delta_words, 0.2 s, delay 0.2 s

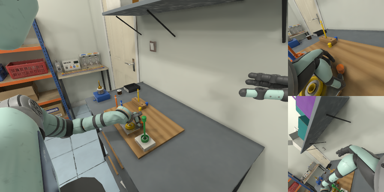R 186 96 210, -74 5 67, 67 6 74, 81, tips 13 -10 103, 18 89 104, 3 90 105. L -35 521 621, 52 85 8, 16 0 -99, 27, tips 13 -12 91, 13 -66 91, 6 -36 62. Base. Camera 548, -2 48 88, 100 3 0

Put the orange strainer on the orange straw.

R right 1 L right 9 down 14 away 1 tipaway 0 close 19t502488500i502513500m500500500 B500500500
